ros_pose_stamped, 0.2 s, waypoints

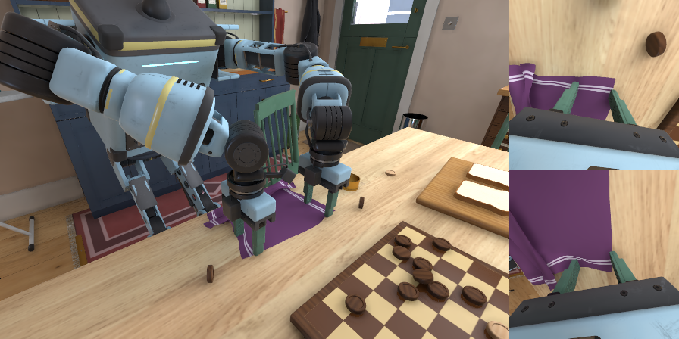R 591 -110 13, -1 1 -100, 99 -13 -1, 56. L 627 91 14, -1 1 -100, 99 -14 -1, 56. Base. Camera 882 -373 388, -63 61 -48, 70 71 -1
right_pose: {position: {x: 0.5910, y: -0.1101, z: 0.0134}, orientation: {x: -0.753, y: -0.658, z: 0.000, w: 0.007}}
right_gripper: {position: 0.0562}
left_pose: {position: {x: 0.6266, y: 0.0911, z: 0.0135}, orientation: {x: -0.755, y: -0.656, z: 0.001, w: 0.009}}
left_gripper: {position: 0.0559}
base: {forward: 0.0000, left: 0.0000, turn_left: 0.000}

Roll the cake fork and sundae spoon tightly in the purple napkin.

right_pose: {position: {x: 0.5883, y: -0.1099, z: 0.0114}, orientation: {x: -0.753, y: -0.658, z: 0.006, w: 0.010}}
right_gripper: {position: 0.0522}
left_pose: {position: {x: 0.6235, y: 0.0919, z: 0.0115}, orientation: {x: -0.758, y: -0.652, z: 0.002, w: 0.013}}
left_gripper: {position: 0.0534}
base: {forward: 0.0001, left: -0.0002, turn_left: 0.000}
